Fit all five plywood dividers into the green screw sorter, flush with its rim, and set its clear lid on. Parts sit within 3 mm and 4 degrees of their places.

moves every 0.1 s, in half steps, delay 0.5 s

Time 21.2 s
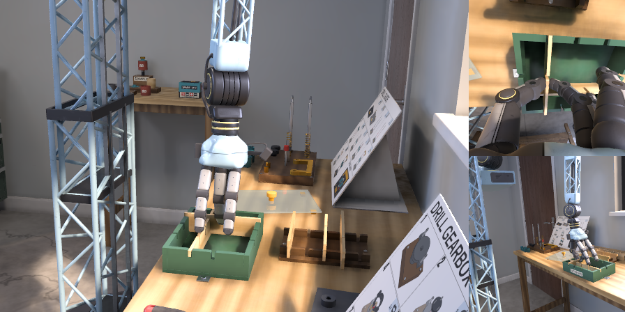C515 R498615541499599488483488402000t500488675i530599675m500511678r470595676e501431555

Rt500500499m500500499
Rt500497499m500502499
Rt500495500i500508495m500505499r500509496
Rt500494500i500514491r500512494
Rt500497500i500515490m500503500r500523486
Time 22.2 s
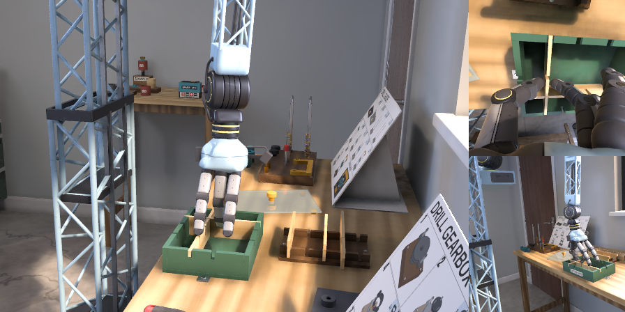C515 R498617541498599487483487402013t500481675i530609669m500517678r470605671e502433555

R563466488502448500500r500503497
R582490484502432500500r500503497
R586500482502428500500r500503497
R586504482502428502500
R586504482502430502500r500505496
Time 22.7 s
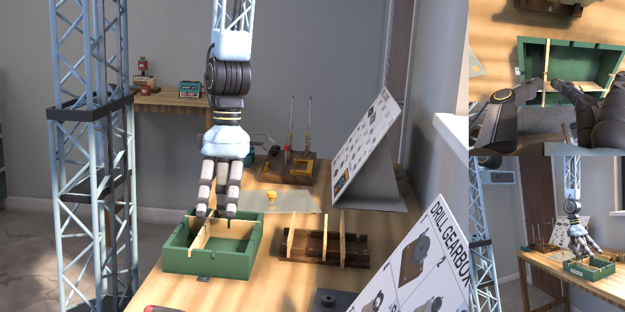C515 R500608540499599487488487402013t500481675i530624657m500517678r470619662e501425556

R588506485502430500500
R586506482502428500500r500506495
R586504482502428500500r500505496
R586504482500430500500r500505496
R578504486500438500500
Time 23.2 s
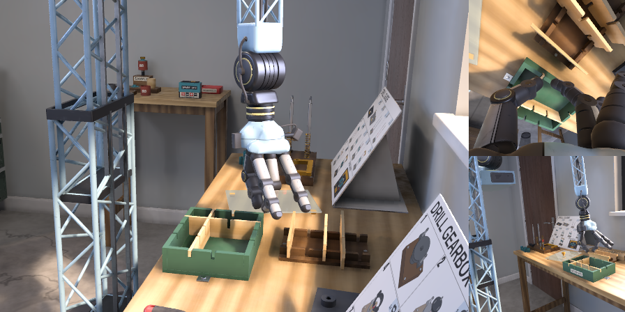C515 R522606536505599491549490413013t500481675i530624657m500517678r470616665e507423560

R564504486500450500500
R541502490500466500500r500502498
R523500494500480500500
R510500499
hold
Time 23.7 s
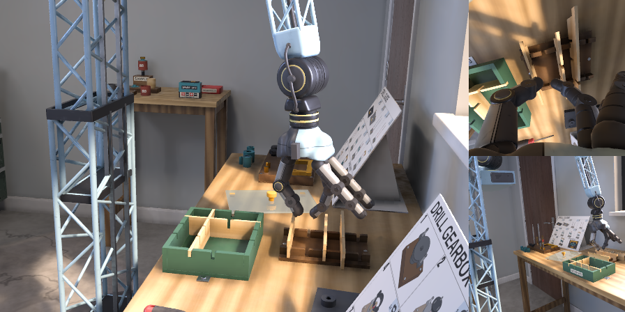C515 R543607532507600496589492456013t500481675i530624657m500517678r470623659e507429559

hold
R502502500
R502506500
R502520502500498500500
R502530502
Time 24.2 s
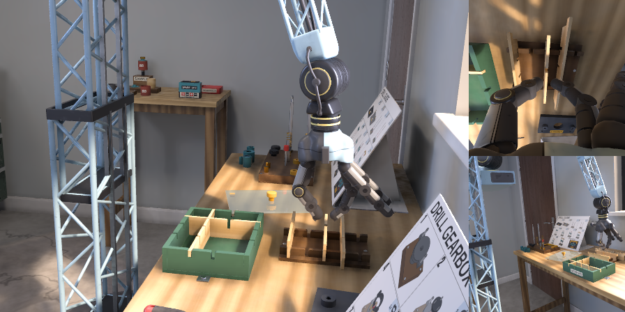C515 R553608530507600499598493484013t500481675i530624657m500517678r470623659e506434557

R502532502
R502528500
R500520500
R500510500m500499500r500502498
R500504500t500504500m500496500
Rt500504501
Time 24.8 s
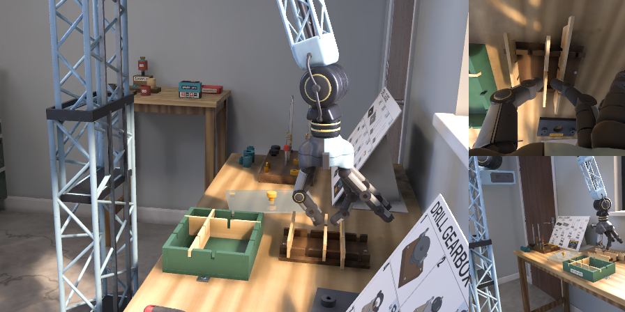C515 R553612530507600499598493484013t500481675i530624657m500517678r470623659e507438557

R500502500m500496501
Rt500504500m500496500
Rt500505500m500495500
Rt500501500m500499500
Rt500507497i500499501m500488495r500501499
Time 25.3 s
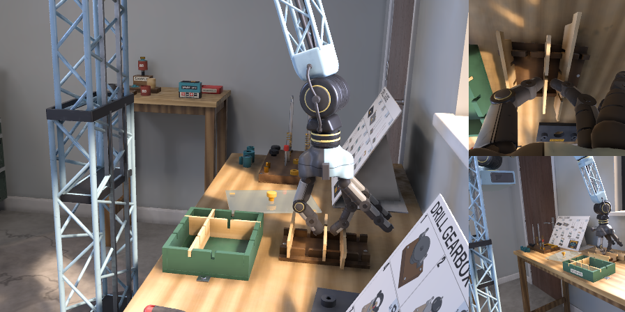C515 R554616530508600499598492484011t500481675i530624657m500516678r470622659e507442557

R500498502t500515492i500495504m500476487r500497502
R500492502t500521489i500491507m500468482r500494505
R500472500i500492506r500493506
R500446500i500492506r500494504
R486428501500510498500i500492505r500495503
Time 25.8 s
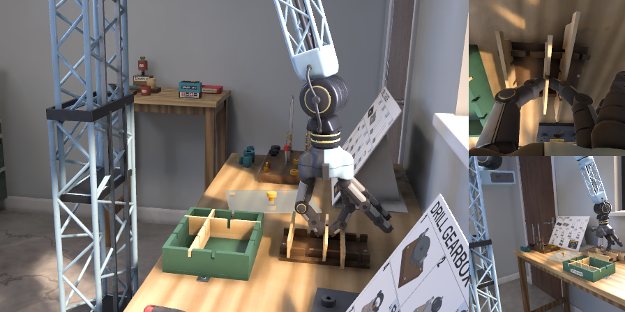C515 R554616530508600499598492484003t500486676i530624657m500512679r470622659e507443557

R464422500500528498500i500492505r500495503
R442442500500546500500i500492505r500493504
R428474501500558500500i500492505r500492504
R417498502500566500500i500492505r500493504
R415504502500568500500i500492504r500494503
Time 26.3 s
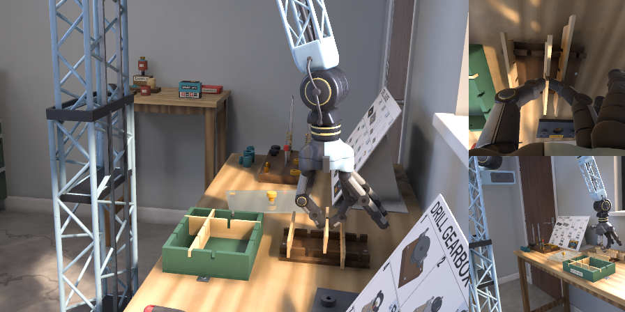C515 R554611530508600499598492484000t500487675i530615665m500510677r470612667e507437557

R416504500500566500500r500494503
R417504502500566500500
R417504502500566500500i500497501r500496501
R416504500498566500500
R418504500498566500500
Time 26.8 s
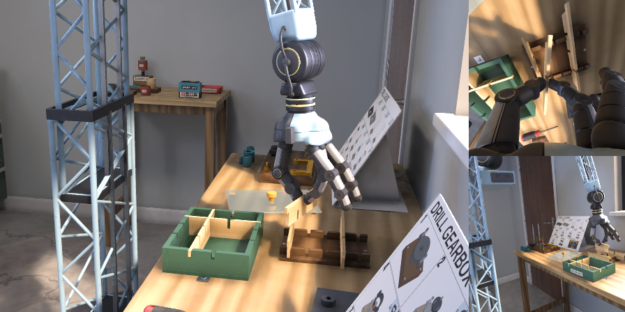C515 R538599530508600495582491444000t500487675i530602673m500510677r470602673e505421560

R420504500498564500500
R430502501500558500500
R440502502500548502500
R460502500500532502500
R480502502500516502500
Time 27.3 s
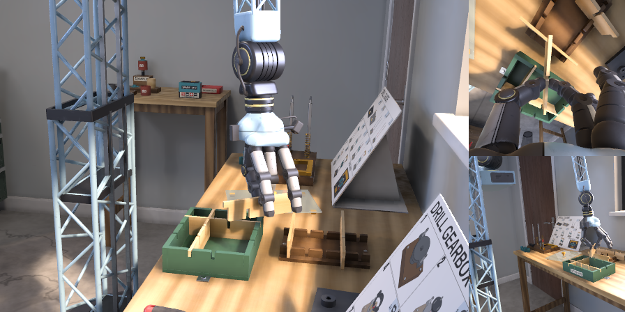C515 R518600530505599491540490409000t500487675i530596676m500510677r470595676e502418559

R492504501500506500500
R498508502
R500510500
R502510500
hold
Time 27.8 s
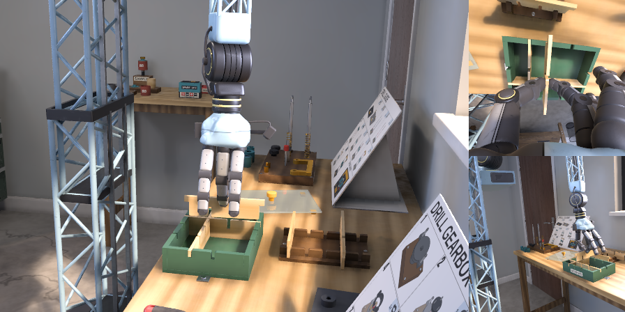C515 R498601530499599489487489402000t500487675i530595676m500510677r470594676e497418556

hold
hold
hold
R500500500
hold
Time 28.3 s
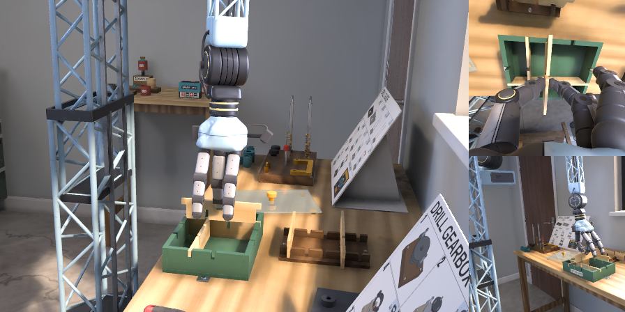C515 R497603530499599489484489402000t500487675i530595676m500510677r470594676e497420555

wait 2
R496502498499500494500
R493504493497500490500
R491512493499502492500
R496522498
R502528502500500498500
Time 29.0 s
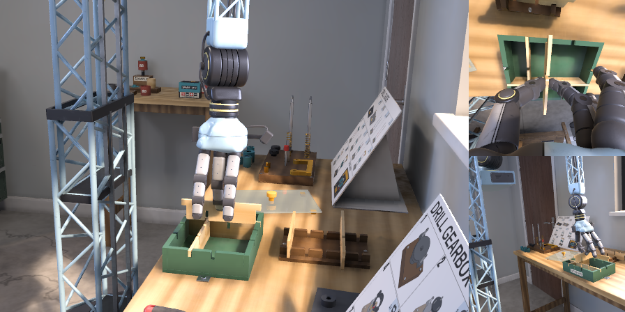C515 R497603530499599489484489402000t500487675i530595676m500510677r470594676e497420555

R500526502
R490518501500500500500
R488510501500500504500
R494508503501500508500
R500510504501500510500
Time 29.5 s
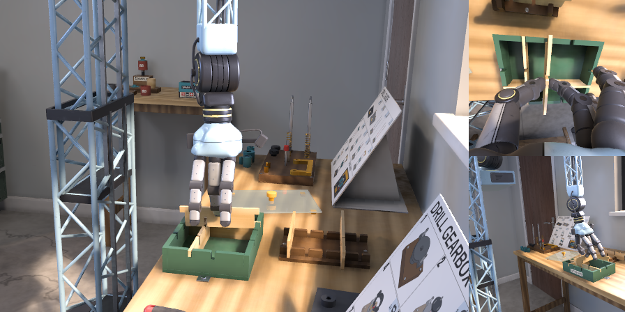C515 R497607529504599488483489402000t500487675i530595676m500510677r470594676e489423550

R502514500501500508500
R502518498
R502518500
R502518502
R500516502
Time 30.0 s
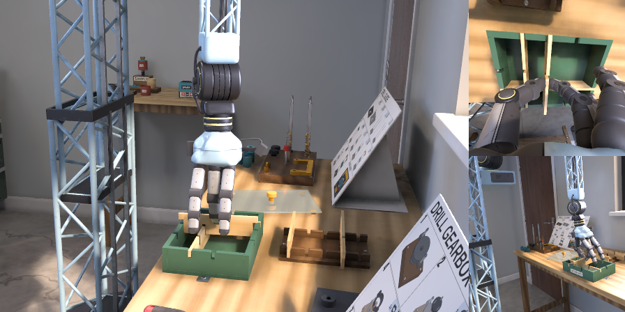C515 R496611530501599488484488402000t500487675i530595676m500510677r470594676e491427550

R498514500t500515493m500476488
R500506498t500505498m500491497
R500504500t500499500m500500501
Rm500501500
hold
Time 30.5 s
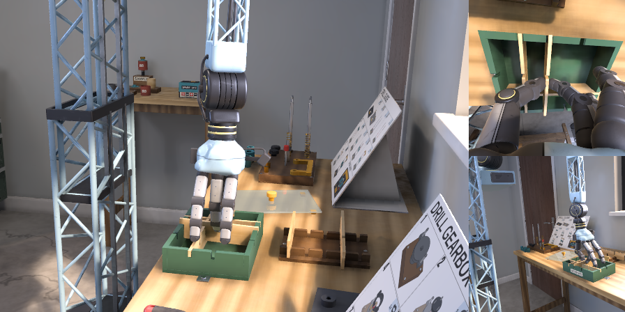C515 R496615530498599489484488402000t500487675i530595676m500510677r470594676e497431552

Rt500500499m500500499
Rt500497499i500502499m500503499r500501500
Rt500496499m500504499
Rt500497500r500501500
Rt500499500m500501500
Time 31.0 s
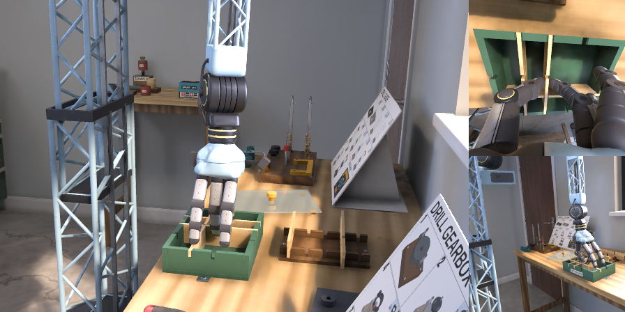C515 R496617530498599488484488402003t500485676i530595676m500512678r470595675e498433552

R500498500
R500492500
R502474500
R506448501500502498500i500506497r500505498
R528442499500518498500t500500501i500517491m500501501r500515491
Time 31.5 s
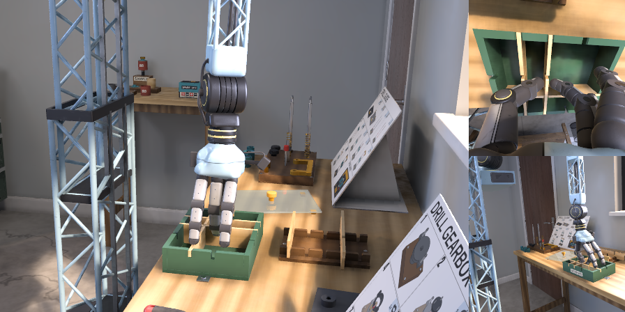C515 R496617530498599488484488402010t500482675i530596675m500516677r470597675e498433552

R558456500502540500500t500499501i500520488r500519489
R584478500502556500500i500518488r500518488
R595494499502562500500i500512491r500513490
R593504499502564500500i500508494
R593504497502564500500r500503497
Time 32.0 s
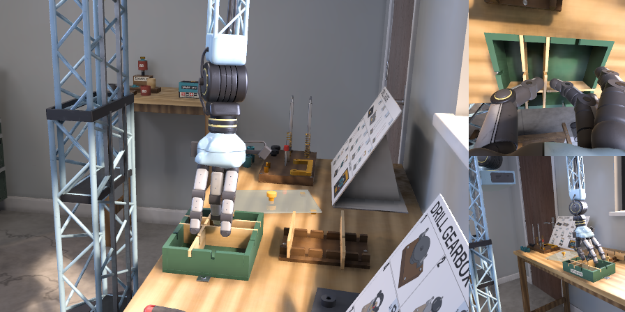C515 R497609529498599488482488402010t500482675i530600674m500516677r470600674e497428553

R597504498500562500500i500502498r500503497e596540584
R597506500500562500500e586546583
R593506497500564500500r500503497e575552578
R591506497500564500500i500503497
R591504497500562500500r500505496
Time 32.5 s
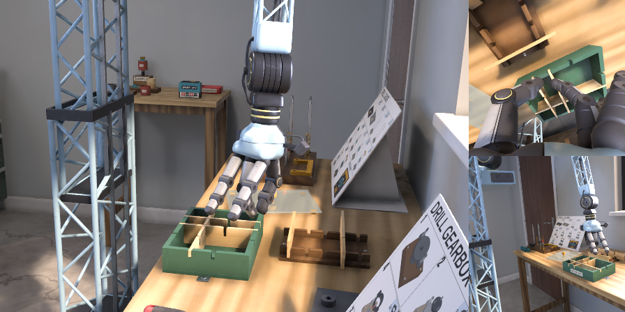C515 R519605529494600492434490425012t500481676i530624658m500517678r470619662e519426568

R591504499498560498500
R581504498498554498500i500504496r500506495
R564504498498546498500r500505496
R542504498500532498500r500504496
R522502498500516498500
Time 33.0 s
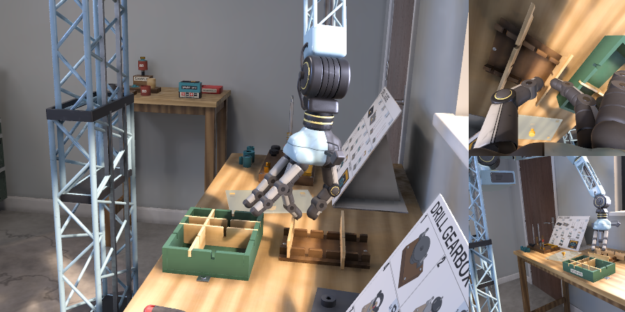C515 R544607528491600498404491475012t500481676i530622659m500517678r470615665e540439589

R508500497498506500500
R502500500
R500500502500500500500
hold
hold
